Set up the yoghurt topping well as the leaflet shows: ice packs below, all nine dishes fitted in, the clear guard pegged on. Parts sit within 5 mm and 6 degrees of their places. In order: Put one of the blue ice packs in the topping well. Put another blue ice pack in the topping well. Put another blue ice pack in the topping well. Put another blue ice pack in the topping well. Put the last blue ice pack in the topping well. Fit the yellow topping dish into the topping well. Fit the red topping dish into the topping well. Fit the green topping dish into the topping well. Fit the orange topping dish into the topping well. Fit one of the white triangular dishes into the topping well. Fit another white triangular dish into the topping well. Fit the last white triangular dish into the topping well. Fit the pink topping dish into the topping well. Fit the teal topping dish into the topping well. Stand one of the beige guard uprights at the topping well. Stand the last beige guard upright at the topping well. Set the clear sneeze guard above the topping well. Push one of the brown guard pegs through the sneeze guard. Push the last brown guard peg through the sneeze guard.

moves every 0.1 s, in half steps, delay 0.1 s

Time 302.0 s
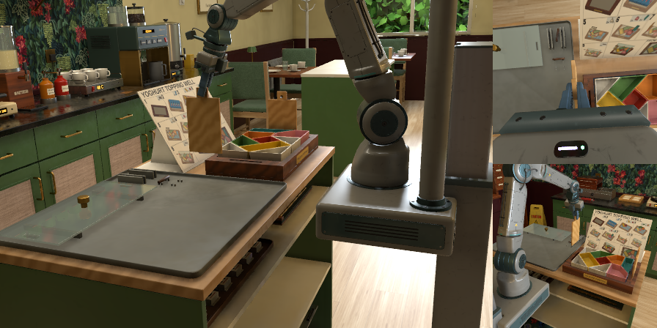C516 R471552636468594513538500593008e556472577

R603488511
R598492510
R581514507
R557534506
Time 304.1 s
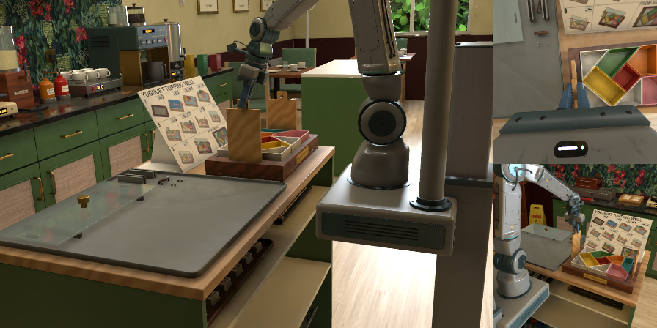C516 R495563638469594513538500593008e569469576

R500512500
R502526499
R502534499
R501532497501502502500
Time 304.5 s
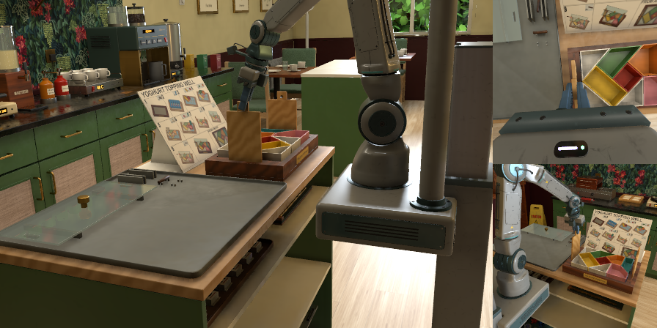C516 R495567638468594513538500593008e567469577

R500524500
R500516500
R500508500
hold
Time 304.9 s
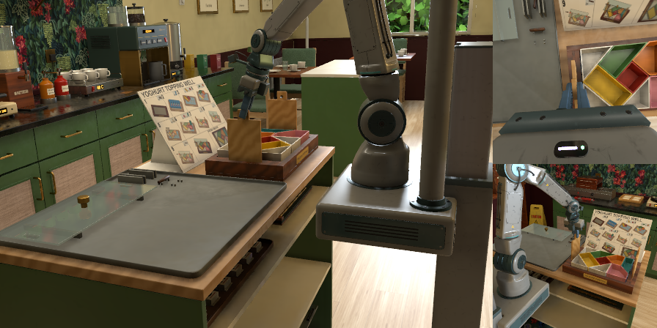C516 R495571638468594513539500592008e565469578

hold
R500506500500500500536
hold
hold
hold
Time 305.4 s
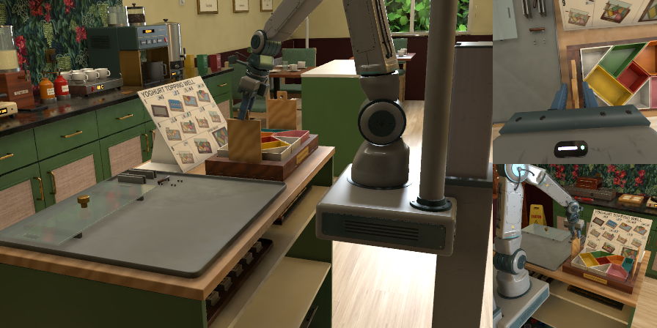C516 R494572638468594513538500592044e565470578

R502486499
R500466500
R491444496
R476428485
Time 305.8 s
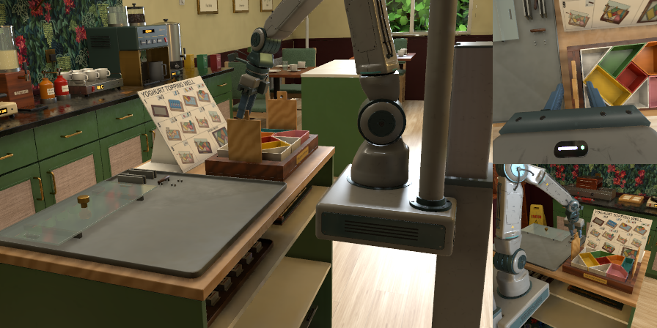C516 R494567638468594513539500592044e569469576

R453444470
R428484454
R412516444501498502500
R411530443
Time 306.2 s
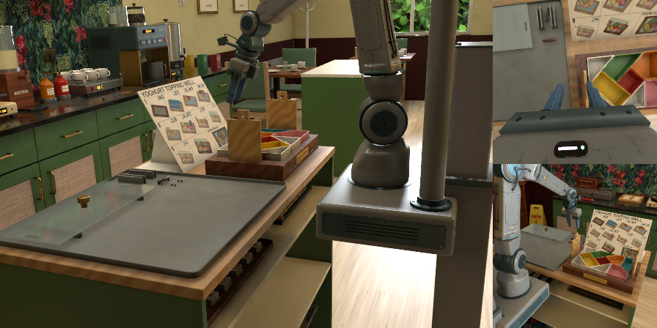C516 R483559630468594513539500592044e565469575

R414532443501500502503
R414534443e431518484
R413536442499500503500e431520480
R413534442500500504500
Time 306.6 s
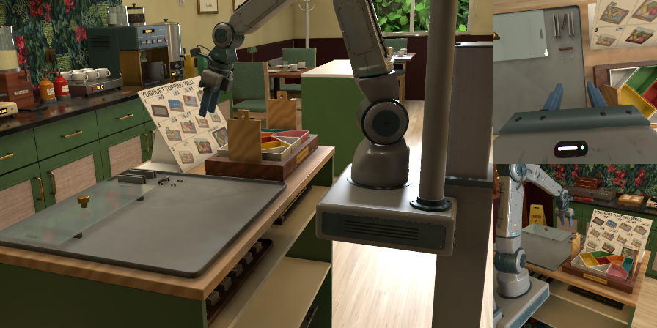C516 R463566618467593514538500592047e550473572

R415534445
R415534445
R414536443501500502500
R414536443502500504500
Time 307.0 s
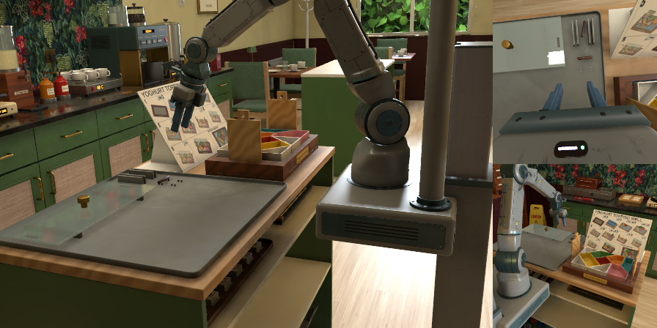C516 R445573606466593514538500592047e535480568

R414534443
R414534443
R413536446500498504500
R412536444
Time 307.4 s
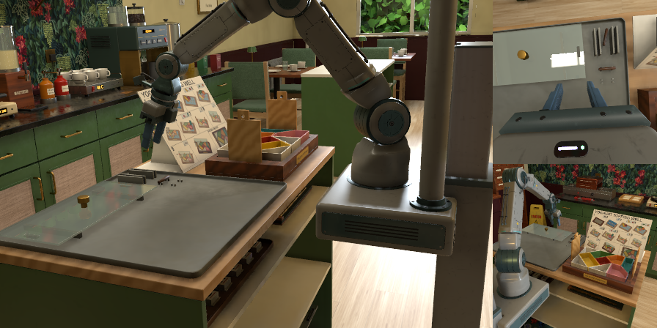C516 R426581593465592515538500592047e520490562

R415534445
R415534445501500502500
R414534443502500504503
R412536444
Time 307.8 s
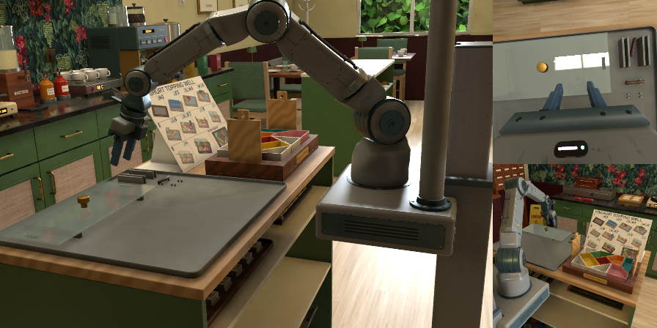C516 R407589581463592515538500592047e507505556

R419534448499500503500
R426532453499500503500
R446528465
R469528480
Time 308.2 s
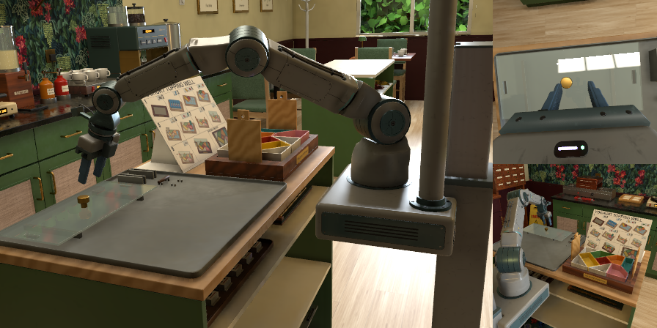C516 R390596570462591515538500592050e496524554

R487520493
R497510499
hold
hold
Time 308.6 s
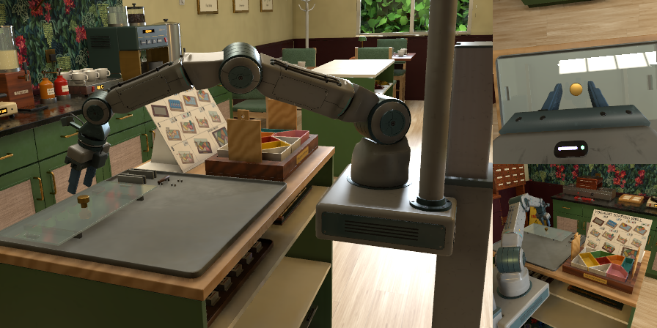C516 R387600568462591515538500592050e495527554

hold
R501512502
R501526502
R501536502
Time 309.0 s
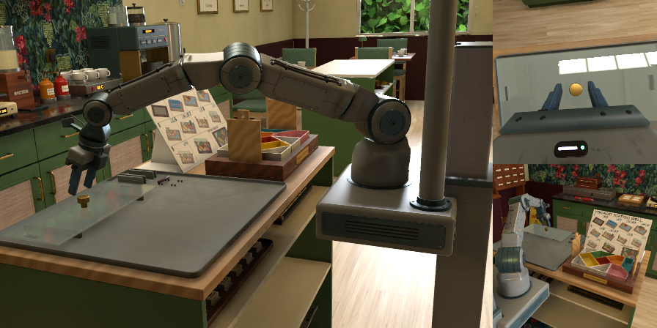C516 R387602568462591515538501592050e494528554

R501534502
R501528502501500502500
R500522500
R502512499
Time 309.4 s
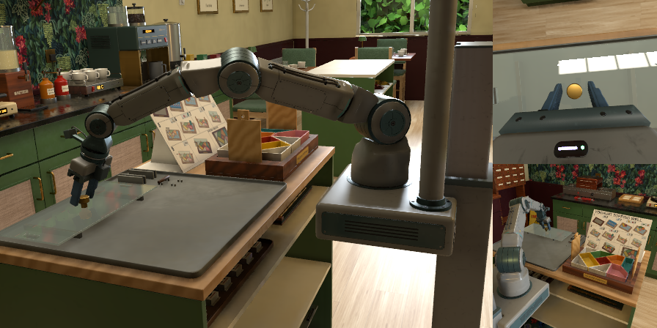C516 R387609569461591516538500592050e494530553

R502504499
R500500500
R500500500500500500467
hold
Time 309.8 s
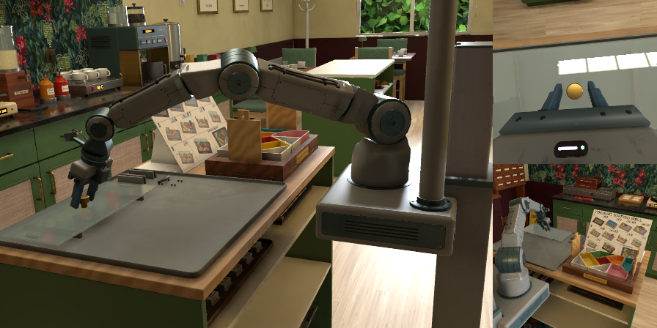C516 R387610569461591516538500592048e494530553

R500498500
hold
R500494500
R501478502
R506454503
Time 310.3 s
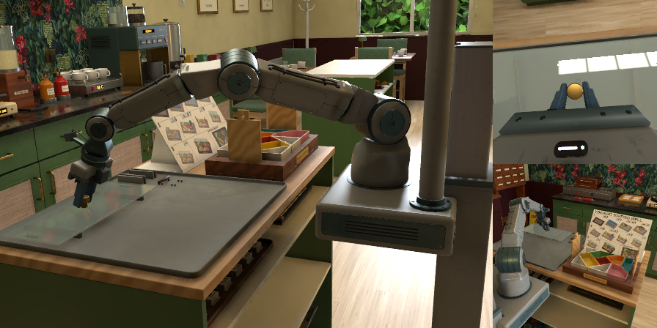C516 R387609568462591516538500592029e494530553

R528428510
R552416518e544410493
R567416528e555402496
R572422534
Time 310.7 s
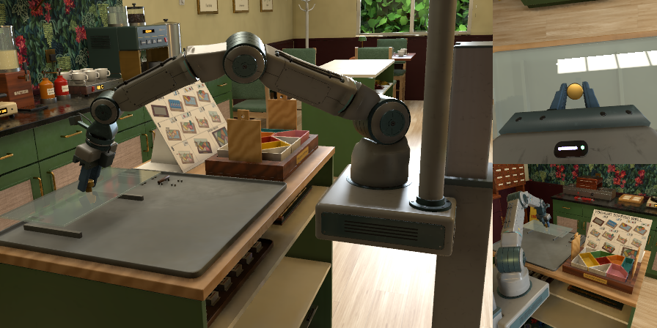C516 R395595571461591515538501593029e502513553

R571428542
R572428546
R570428551
R566428553
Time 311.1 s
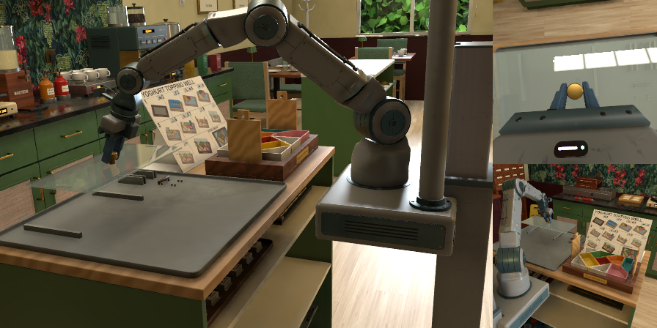C516 R410580580461591515538501593029e516495556

R565428554
R565428554
R565432556
R567438560
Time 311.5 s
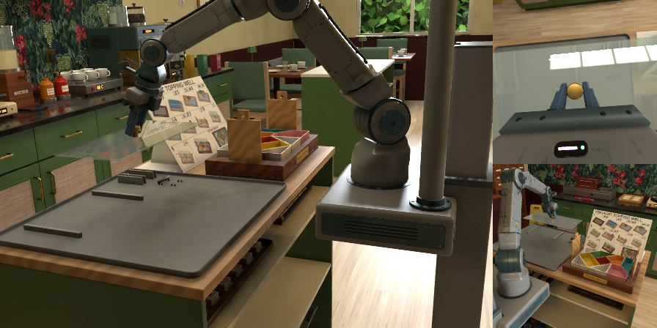C516 R424565592461591515538501593029e529484562

R571454567
R576470571
R577482575
R577486575499500498500
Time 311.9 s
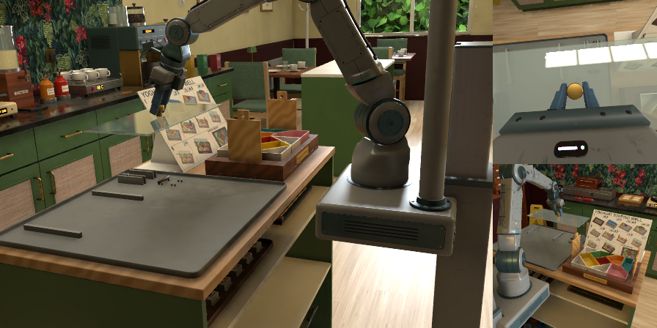C516 R440557607461591515538501593029e542476569

R577488577
R577492577502500499500
R577494577
R576494576
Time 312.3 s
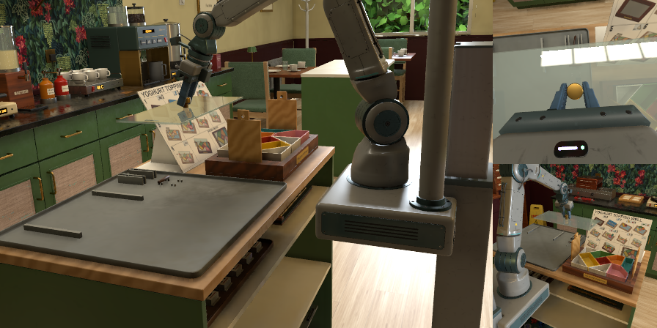C516 R457556623461591515537500593029e552472574

R575494578
R575494578
R575496578
R575494578
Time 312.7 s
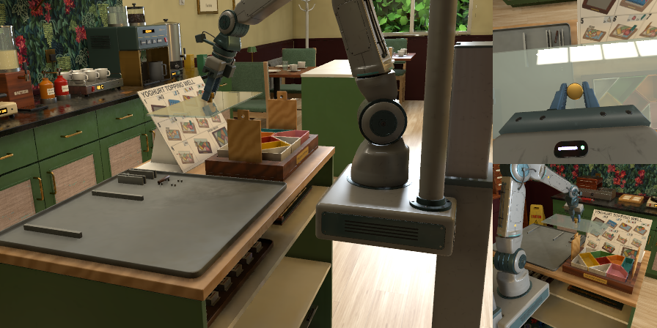C516 R473555640461591515537500593029e559471579

R575496578
R575496578
R575496578e498504517
R575494578e492506520
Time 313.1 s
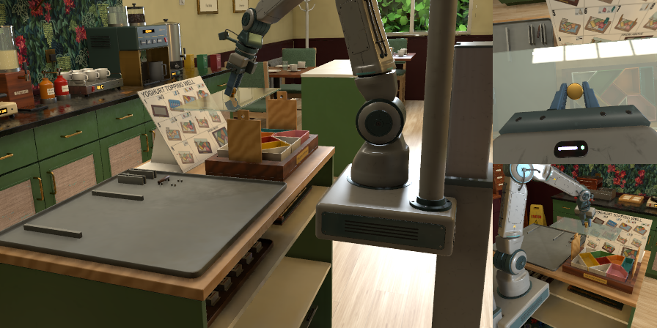C516 R489555657461591515537500593029e560471583

R572494577502502499500e494506528
R573494579
R568496570
R558500560500502500500
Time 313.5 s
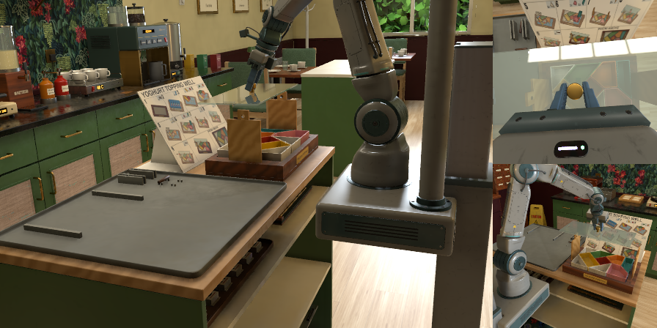C516 R505554674462591516537500593029e559473589

R538508539
R519516519
R506512503
hold
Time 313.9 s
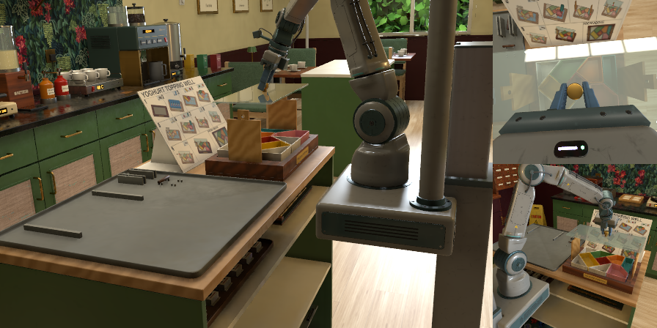C516 R512557681462591516538500593029e558474593

hold
R500496500
R500498500
R498504501498500501500
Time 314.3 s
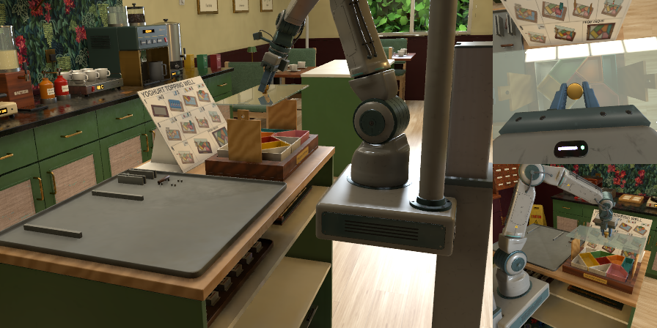C516 R512557681462591516538500593029e558474593

R496510502495500503500
R499508503
R501502502
hold
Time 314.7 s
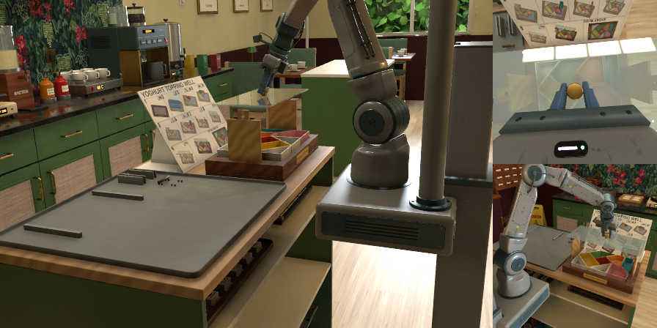C516 R511559682461591514538502593029e556475595

hold
R499500498
hold
R499502498
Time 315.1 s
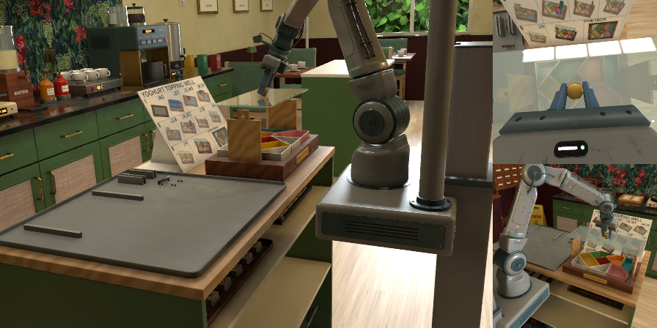C516 R511560682461591514538502593029e556475595

R500502500
R502504499
R502502499
R501502497
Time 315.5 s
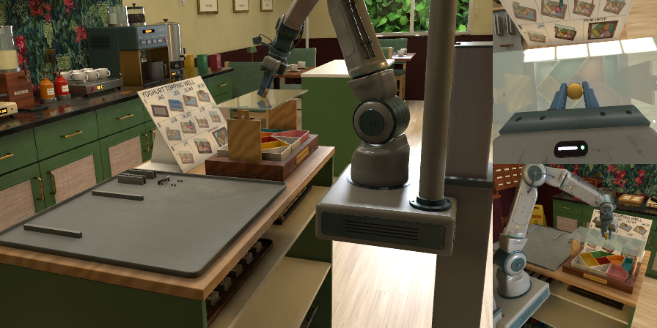C516 R511561682461591514537501593029e556475595

R502504499
R502506499
R502506499
R501506497
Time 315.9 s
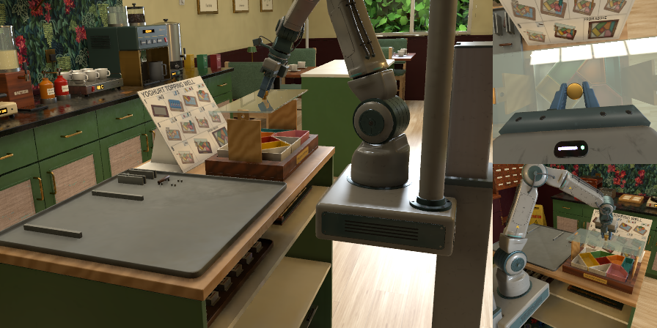C516 R511562682461591514538501593029e556475596

R501506497
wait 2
R502498499
hold
R502496499497500504500
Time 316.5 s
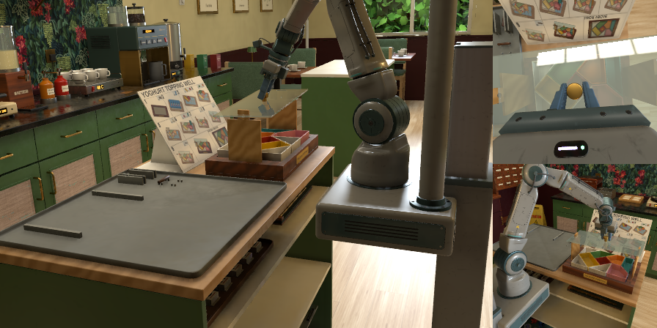C516 R511563682461591515537501593029e556475596

R500488500
R500482500497502506500
R501484502
R502492499501500502500
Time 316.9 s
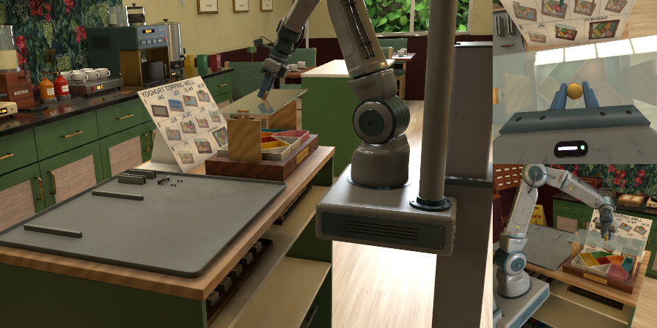C516 R511562682458590513538504592029e557475596

hold
hold
R500498500
R500500500
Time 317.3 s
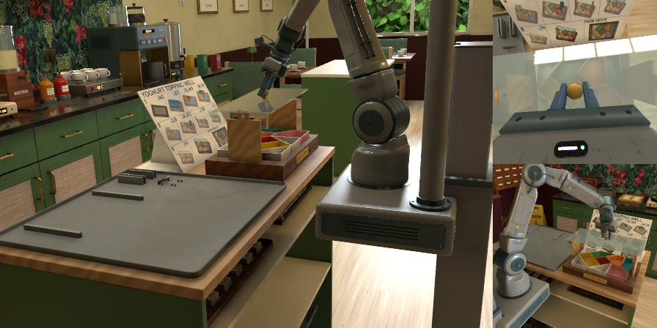C516 R511561682458590514538503592029e557475596

R500502500
R502504499
R502506499
R501506497
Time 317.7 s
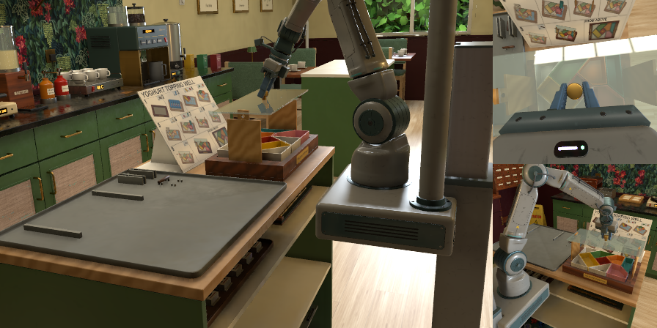C516 R511563682458590514538503593029e557475596

hold
hold
hold
R499490498
R499482498495500503500
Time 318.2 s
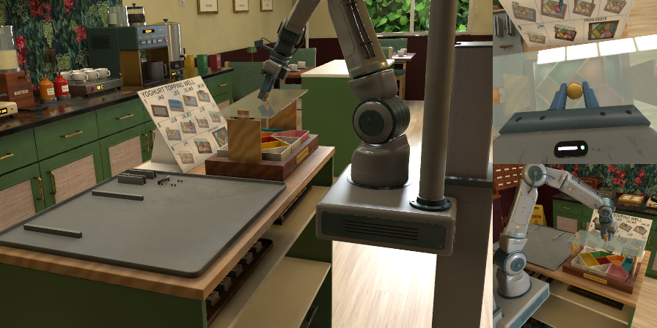C516 R511563681459590515538502593029e557475596

R500484500
R503492501
hold
hold
hold
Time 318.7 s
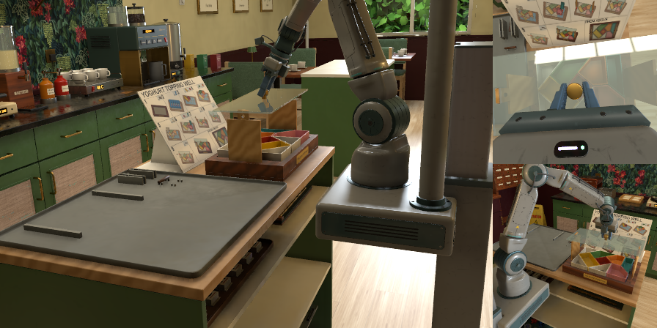C516 R511561681458590513538505592029e557475596

R502498499
R502502499
R502504499
R502506499
R502504499
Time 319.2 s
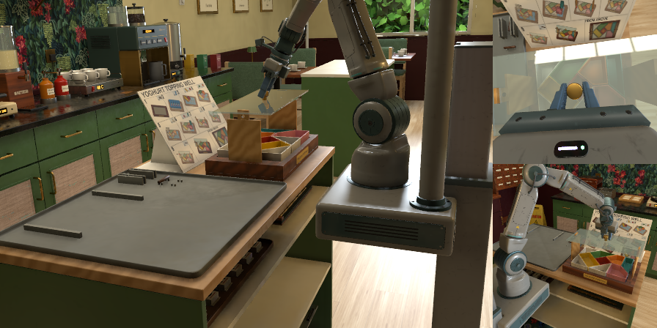C516 R511563681458590513538505592029e557475596

hold
R502498499
hold
hold
R500508500
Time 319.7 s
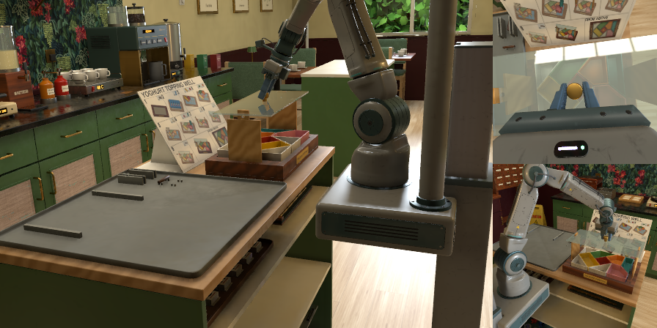C516 R511563681458590513538505592029e557475596

R500518500498500501500
R500522500496500500500
R500518500
R500510500498500501500
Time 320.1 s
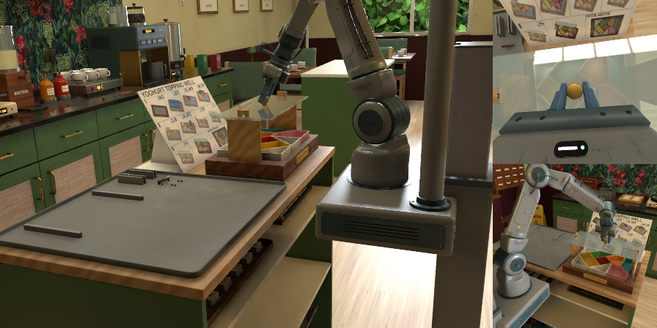C516 R511568682458590511538506592029e555477599

hold
hold
hold
R499500498500500500530
hold
